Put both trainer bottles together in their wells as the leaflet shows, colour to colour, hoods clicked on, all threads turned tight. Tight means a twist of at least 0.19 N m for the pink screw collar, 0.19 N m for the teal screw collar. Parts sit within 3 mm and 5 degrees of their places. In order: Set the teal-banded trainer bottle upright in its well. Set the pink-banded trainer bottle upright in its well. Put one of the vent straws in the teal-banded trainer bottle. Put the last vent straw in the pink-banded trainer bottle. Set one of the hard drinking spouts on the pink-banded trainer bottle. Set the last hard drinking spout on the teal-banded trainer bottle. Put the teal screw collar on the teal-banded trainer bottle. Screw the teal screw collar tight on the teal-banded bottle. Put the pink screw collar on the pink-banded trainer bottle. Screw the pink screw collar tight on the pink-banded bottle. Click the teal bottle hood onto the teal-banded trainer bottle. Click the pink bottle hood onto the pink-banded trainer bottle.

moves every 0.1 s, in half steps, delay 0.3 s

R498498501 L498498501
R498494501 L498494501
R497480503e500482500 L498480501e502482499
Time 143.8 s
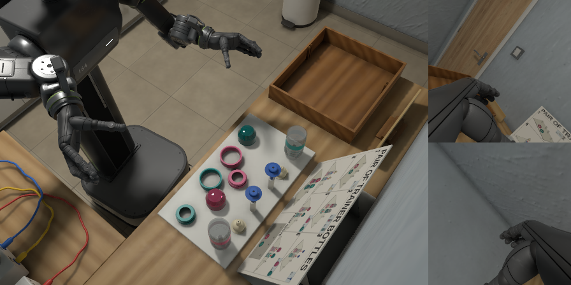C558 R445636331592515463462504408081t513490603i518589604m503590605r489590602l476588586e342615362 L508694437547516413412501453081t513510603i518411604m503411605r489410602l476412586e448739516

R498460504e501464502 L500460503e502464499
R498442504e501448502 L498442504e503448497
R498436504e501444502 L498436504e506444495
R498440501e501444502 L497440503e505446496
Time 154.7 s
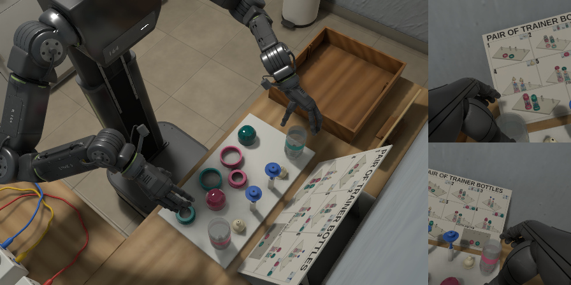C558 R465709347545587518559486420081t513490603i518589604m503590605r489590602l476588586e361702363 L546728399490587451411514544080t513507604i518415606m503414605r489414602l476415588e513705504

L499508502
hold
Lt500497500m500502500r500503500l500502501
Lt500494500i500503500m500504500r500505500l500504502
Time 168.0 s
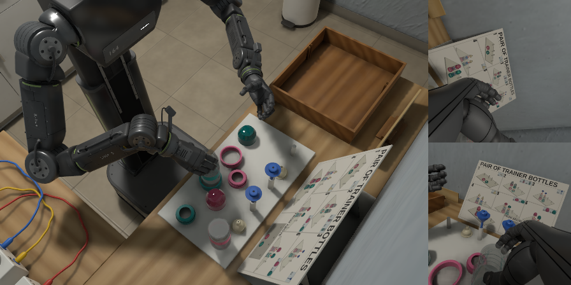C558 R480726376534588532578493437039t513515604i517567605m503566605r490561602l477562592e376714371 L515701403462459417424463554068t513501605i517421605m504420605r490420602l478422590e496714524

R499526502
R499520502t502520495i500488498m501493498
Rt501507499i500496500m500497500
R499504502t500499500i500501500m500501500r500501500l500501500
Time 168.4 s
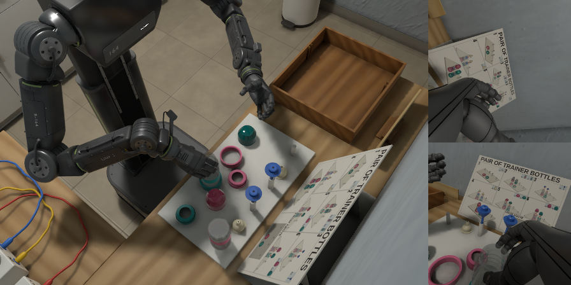C558 R480730376533589532578493437039t513515604i517567605m503566605r490561602l477562592e375715372 L515701403462459417424463554068t513501605i517421605m504420605r490420602l478422590e496714524

Rt500499500i500501500m500501500r500502500l500502500
Rt500499500i500502500m500502500r500503500l500503500
Rt500498500i500502500m500503500r500503500l500503500
Rt500493500i500505500m500506500r500507500l500507500
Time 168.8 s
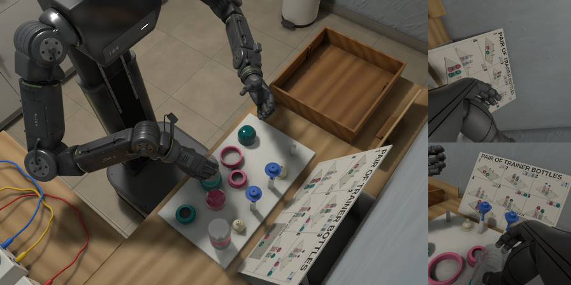C558 R480732376533589532578493437042t513513604i518569605m503567605r490561602l477563592e374715373 L515701403462459417424463554068t513501605i517421605m504420605r490420602l478422590e496714524

Rt500489500i500509500m500509500r500513500l500510500
Rt500491500i500506500m500506500l500509499
Ri500502500
R498496499t500499500i500498500l500503499
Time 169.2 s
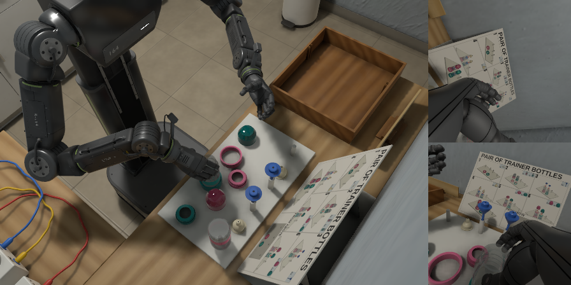C558 R480732376533589532578493437050t513509605i518573605m503571605r490566602l477569592e374715373 L515701403462459417424463554068t513501605i517421605m504420605r490420602l478422590e496714524

R500482494
R499466486500502500500t500497500i500502500m500503500r500503500l499506498
R503456469500508500500t500491500i500509500m500509500r500509500l500508497
R506454447498514499500t500491500i500510500m500509500r500510500l500508496
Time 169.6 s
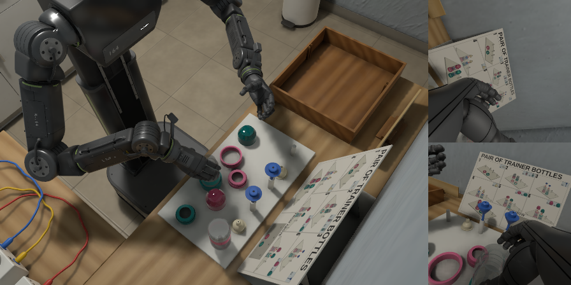C558 R480732376533589532578493437061t513503605i518576605m503576605r490576602l477575592e374715373 L515701403462459417424463554068t513501605i517421605m504420605r490420602l478422590e496714524

R509462421498520496500r500507500l500506497
R511470401497524495500
R513476390497528495500
R514480385497530495500
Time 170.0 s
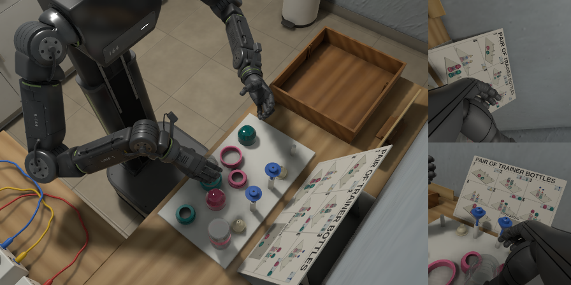C558 R481725370535589530574493434078t513494605i518585605m503584606r490585602l477582589e377713369 L515701403462459417424463554068t513501605i517421605m504420605r490420602l478422590e496714524

R515482384497530495500
R514484385495528496500
R512490394495526496500
R511498410495524496500
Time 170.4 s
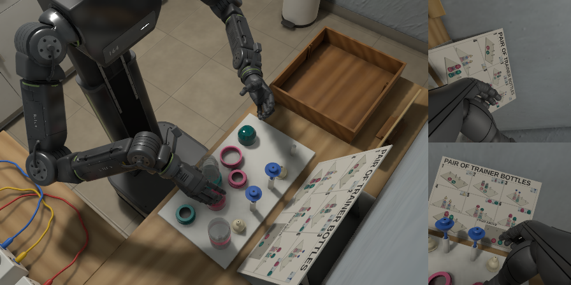C558 R485721348543588522561490421080t513493604i518586605m503585606r490586602l477584588e380711366 L515701403462459417424463554068t513501605i517421605m504420605r490420602l478422590e496714524

R508508433497518497500
R505514457497512497500
R501512477
R501506493498504499500
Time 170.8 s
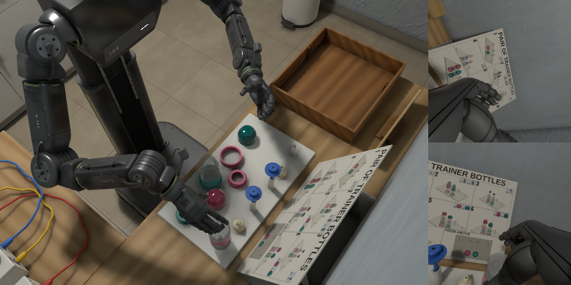C558 R487720333547587515550487415080t513493604i518586605m503585606r490586602l477584588e385709365 L515701403462459417424463554068t513501605i517421605m504420605r490420602l478422590e495714524

hold
hold
hold
R499514502
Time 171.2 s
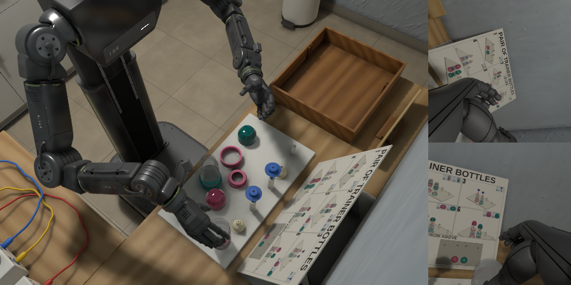C558 R487722328548587512547486413080t513493604i518586605m503585605r490586602l477584588e386710365 L515701403462459417424463554068t513501605i517421605m504420605r490420602l478422590e495714524

R499532502
R499550502
R497558503
R496552502
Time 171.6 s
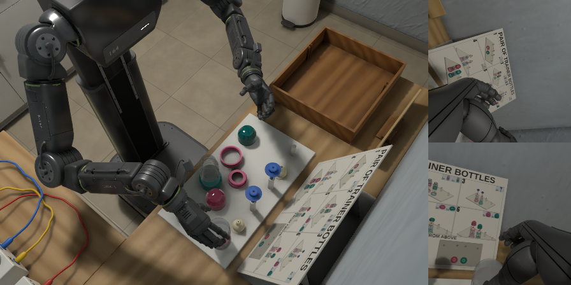C558 R488724328548587512546486413080t513493604i518586605m503585605r490586602l477584588e386710366 L515701403462459417424463554068t513501605i517421605m504420605r490420602l478422590e496714524

R497540500
R499522502
hold
hold
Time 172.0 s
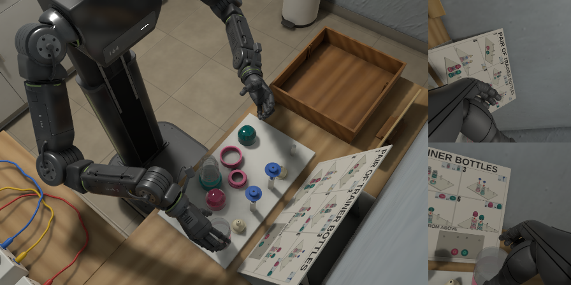C558 R487733328548587512547486413080t513493604i518586605m503585605r490586602l477584588e385713368 L515701403462459417424463554068t513501605i517421605m504420605r490420602l478422590e496714524

Rt500503500i500499500m500498500r500498500l500497501
Rt500505500i500497500m500496500r500496500l500495502
Ri500497500m500496500r500496500l500495502
Rt500504500i500496500m500496500r500496500l500494502
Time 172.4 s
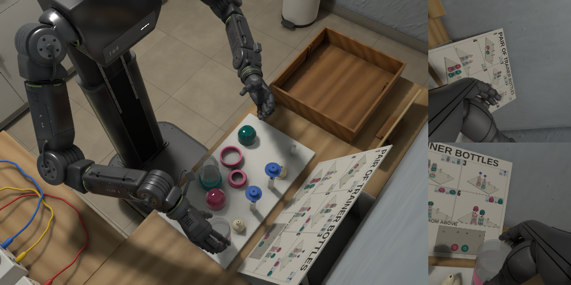C558 R488734328548587512546486413080t513493604i518586605m503585606r490586602l477584588e385713369 L515701403462459417424463554068t513501605i517421605m504420605r490420602l478422590e496714524

Rt500505500i500496500m500495500r500496500l499495501
Ri500496500r500496500l499496500
Rt500505500i500496500m500495500r500496500l499499499
Rt500504500i500496500m500495500r500495500l499501499
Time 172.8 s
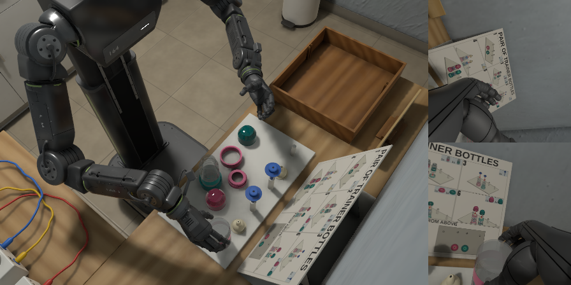C558 R488734328548587512546486413068t513500605i518580606m503580605r490581602l478572592e385713369 L515701403462459417424463554068t513501605i517421605m504420605r490420602l478422590e496714524

Rt500505500i500496500m500495500r500495500l499502498
Rt500504500i500496500m500495500r500495500
Rt500504500i500496500m500495500r500495500
Rt499499500i500496500m500499500r500495500l500498499
